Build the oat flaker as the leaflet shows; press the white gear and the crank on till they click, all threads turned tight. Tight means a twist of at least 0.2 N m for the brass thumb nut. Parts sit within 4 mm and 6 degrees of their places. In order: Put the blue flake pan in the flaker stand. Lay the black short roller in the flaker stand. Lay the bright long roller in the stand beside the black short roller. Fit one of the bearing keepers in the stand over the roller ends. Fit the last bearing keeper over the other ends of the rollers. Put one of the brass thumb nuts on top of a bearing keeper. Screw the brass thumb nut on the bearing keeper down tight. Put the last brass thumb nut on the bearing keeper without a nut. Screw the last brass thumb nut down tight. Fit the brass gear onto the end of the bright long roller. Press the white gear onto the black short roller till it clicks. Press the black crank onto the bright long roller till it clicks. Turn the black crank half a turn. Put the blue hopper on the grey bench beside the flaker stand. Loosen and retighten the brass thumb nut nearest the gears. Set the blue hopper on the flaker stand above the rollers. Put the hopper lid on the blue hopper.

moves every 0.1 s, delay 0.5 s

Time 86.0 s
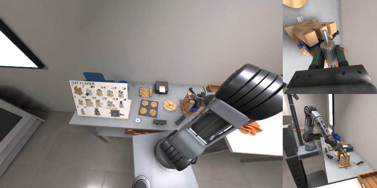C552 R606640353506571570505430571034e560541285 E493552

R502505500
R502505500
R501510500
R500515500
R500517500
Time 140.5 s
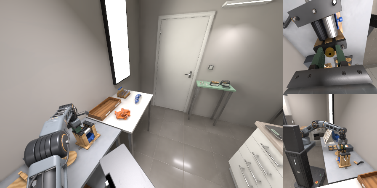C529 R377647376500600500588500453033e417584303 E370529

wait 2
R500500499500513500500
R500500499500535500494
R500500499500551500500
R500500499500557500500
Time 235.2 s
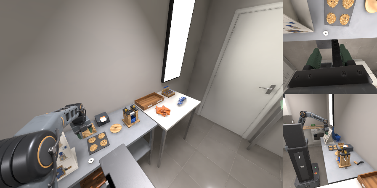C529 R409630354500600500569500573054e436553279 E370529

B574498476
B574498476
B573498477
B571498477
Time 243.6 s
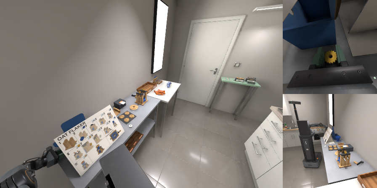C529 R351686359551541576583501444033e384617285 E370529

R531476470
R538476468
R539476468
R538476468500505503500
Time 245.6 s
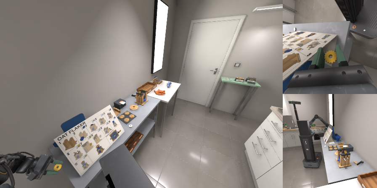C529 R383657318566573518474545415033e402567273 E370529

R505492492505538504500
R505492493505538503500
R505492493504539502500
R504492492503539500500
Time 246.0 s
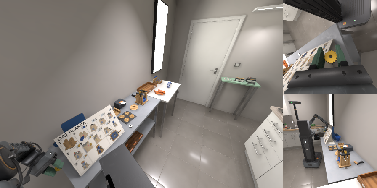C529 R386654314557581489425546453033e409563276 E370529

R503491493501539499500
R503490494500539498500
R503489495499539497500
R503489495498539496500
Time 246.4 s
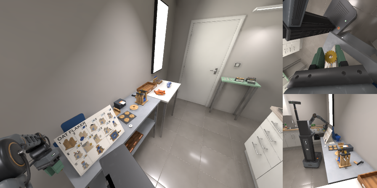C529 R388650311540585467410544505033e416560278 E370529

R502489496496539496500
R502489497495538495500
R501489498494538495500
R500488498492538495500
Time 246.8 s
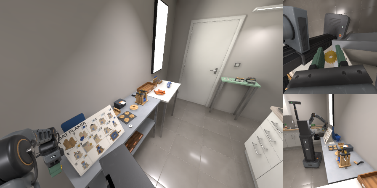C529 R389646308518585450429546553033e423557278 E370529

R501487498490537495500
R501487499489536494500
R500488499488536494500
R500488499486536495500
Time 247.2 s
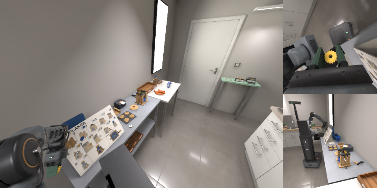C529 R390641306491581441472554579033e430554276 E370529

R501487500485535496500
R501487500483534496500
R501487500482532497500
R501488500482531498500
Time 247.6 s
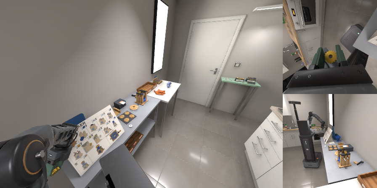C529 R390636306465573441520567571033e436551273 E370529

R501489501483528498500
R500492501488520499500
R500495501493512499500
R500498500
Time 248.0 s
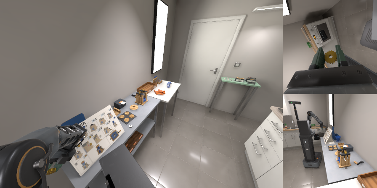C529 R390631306440561449552579534033e441548269 E370529

R500499500499501500500
hold
hold
B498500502
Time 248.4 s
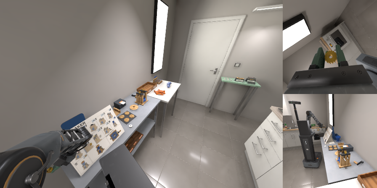C529 R390627306426554459559581501033e444546264 E370529

B491500507
B481500515
B470499523
B461499530
B453499535
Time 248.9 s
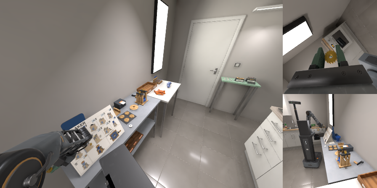C529 R390627306426554460559581499033e444546264 E370529

R501500500 B447498540
B440497547
B435497549
B433497549
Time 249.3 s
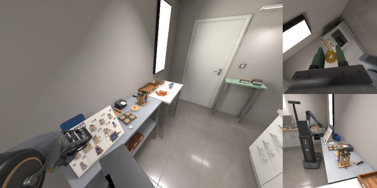C529 R390627306426554460559581500033e446546266 E370529

B432497551
B431497552
B432497550
R500499500 B435497549
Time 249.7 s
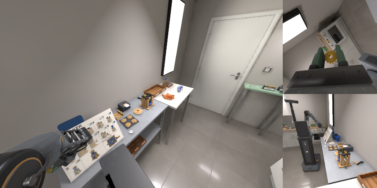C529 R390627306426554460559581500033e447546266 E370529

B441497545
B447498540
B454498533
R499500500 B462498528
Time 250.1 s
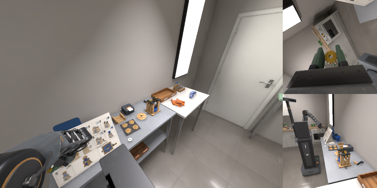C529 R390627306426554460559581500033e446546266 E370529

B472499521
B481499512
B491499505
R500500500 B496499501
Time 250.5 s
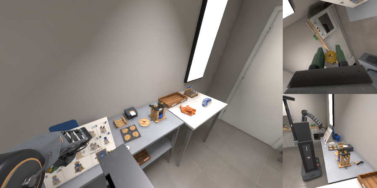C529 R390627306426554460559581500033e445546265 E370529

B493499497
R500500500 B486499493
B478500488
B472500483
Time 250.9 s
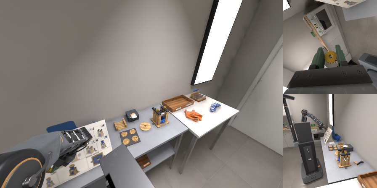C529 R390627306426554460559581499033e444546264 E370529

B466500480
B460500477
B454501473
B449501470
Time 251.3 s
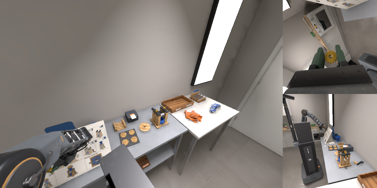C529 R390627306426554460559581500033e445546265 E370529

B444502469
B441502468
B436503466
R501500501 B433503465
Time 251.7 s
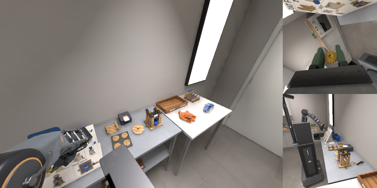C529 R390627306426554460559581500033e446546266 E370529

B430503464
B429503465
B427503464
B426503465
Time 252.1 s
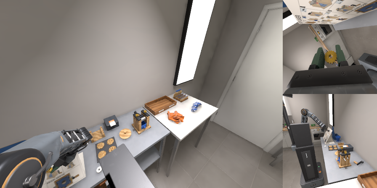C529 R390627306426554460559581500033e447546267 E370529

B425503465
R501499500 B426503465
B427503466
B429503467
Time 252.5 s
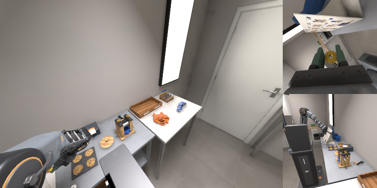C529 R390627306426554460559581499033e447546267 E370529

B431503468
B435503470
B439502472
B442502474
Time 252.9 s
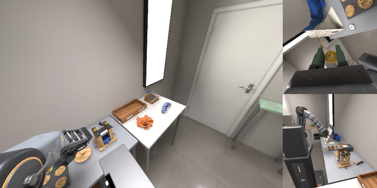C529 R391627306426554460559581499033e447546267 E370529

B447502476
B452502478
R499500499 B457501481
B462501484
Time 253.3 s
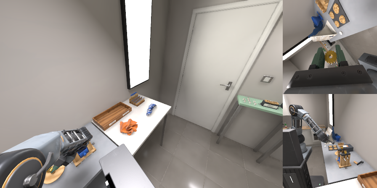C529 R391627306426554460559581500033e447546266 E370529

R499500499 B468501486
B476501488
B482501492
B488501494
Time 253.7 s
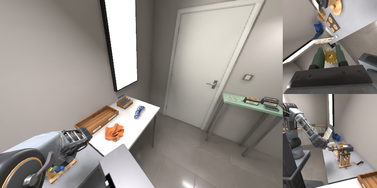C529 R391627306426554460559581500033e446546266 E370529

hold
B505501492
B517500479
R499500499 B529500461
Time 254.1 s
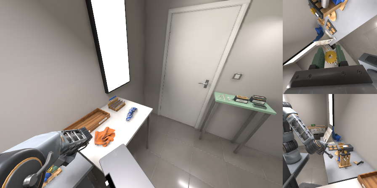C529 R390627306426554460559581499033e444546265 E370529

B540498444
B548497433
R500500500 B555496426
B560495423
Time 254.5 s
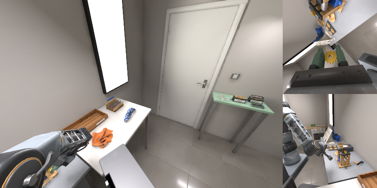C529 R390627306426554459559581499033e443546263 E370529

R499500500 B562495421
B561495424
B557495429
B550496438
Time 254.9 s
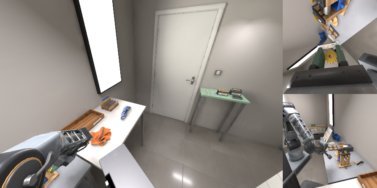C529 R390627306426554460559581500033e442546263 E370529

B543497450
B532497463
R500500500 B520498477
hold
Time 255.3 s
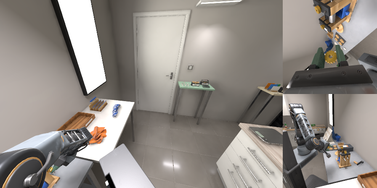C529 R391627306426554460559581500033e442546263 E370529

R501499500
R500499500
hold
hold
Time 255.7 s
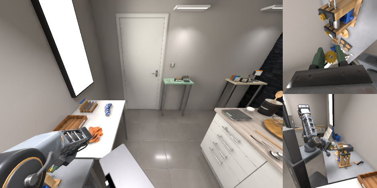C529 R391627307426554460559581500033e444546265 E370529

hold
B500500500
E508502
E528507
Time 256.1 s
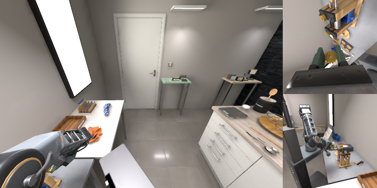C529 R390627306426554460559581500033e444546264 E370529

E557513
E588521
E618527
E641533
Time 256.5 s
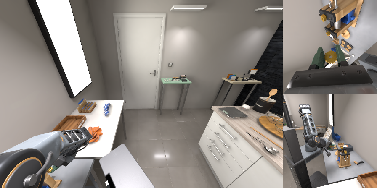C529 R391627307426554460559581499033e444546265 E371529

E656536
E661538
E657537
E643534
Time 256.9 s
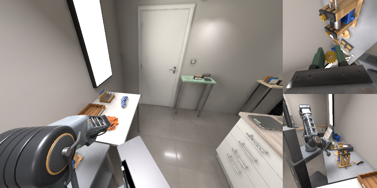C533 R420626337417554485556581481033e458545280 E389533

E622529
E594522
E560514
hold
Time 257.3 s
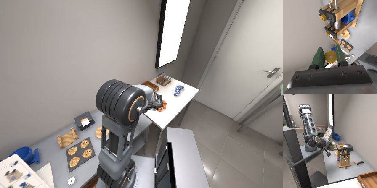C542 R505622364426554540532581450033e499541297 E427543

hold
hold
hold
hold
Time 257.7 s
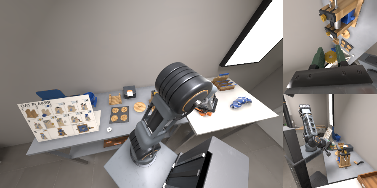C548 R563620350451554569507581441033e527540292 E453549

hold
R511515513
R522530526
R528538532500499500500
R527537531
R526536530
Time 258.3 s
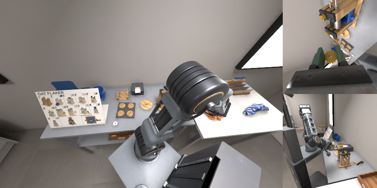C549 R568620347454554571504581441033e530539290 E456549

R527537530500500500500
R526536530
R524532527
R517523520500500499500
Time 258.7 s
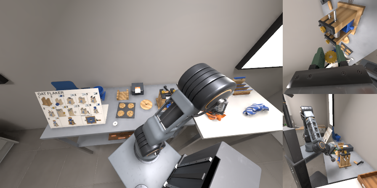C549 R576632357453554570505581441033e547548300 E456549

R510514511
R505506505
hold
hold
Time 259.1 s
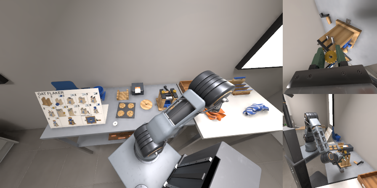C549 R588647370452553570505581441033e561562309 E456549

hold
hold
R499505508
R498510515
